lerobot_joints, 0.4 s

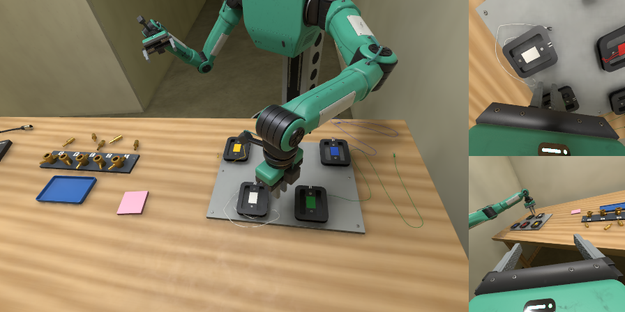R joints 25 28 8 114 -86 78 -26, 574 -231 184, 40 90 -16, 90 -42 -15, 110. L joints 86 46 -74 51 -101 98 93, 735 517 75, 1 1 -100, -100 3 -1, 16. Torso joints 494. Camera 1005 723 586, -40 -55 -74, -71 70 -13
{"right_j1.pos": 25.4, "right_j2.pos": 28.0, "right_j3.pos": 7.9, "right_j4.pos": 114.3, "right_j5.pos": -85.8, "right_j6.pos": 78.0, "right_j7.pos": -25.7, "right_grip.pos": 100, "left_j1.pos": 85.5, "left_j2.pos": 45.7, "left_j3.pos": -73.6, "left_j4.pos": 51.2, "left_j5.pos": -101.3, "left_j6.pos": 97.7, "left_j7.pos": 92.6, "left_grip.pos": 15, "t1.pos": 494.1}

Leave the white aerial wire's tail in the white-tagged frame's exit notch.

{"right_j1.pos": 25.4, "right_j2.pos": 28.0, "right_j3.pos": 7.9, "right_j4.pos": 114.2, "right_j5.pos": -85.8, "right_j6.pos": 78.0, "right_j7.pos": -25.7, "right_grip.pos": 100, "left_j1.pos": 85.7, "left_j2.pos": 42.6, "left_j3.pos": -73.2, "left_j4.pos": 47.9, "left_j5.pos": -103.7, "left_j6.pos": 92.3, "left_j7.pos": 99.2, "left_grip.pos": 15, "t1.pos": 494.1}
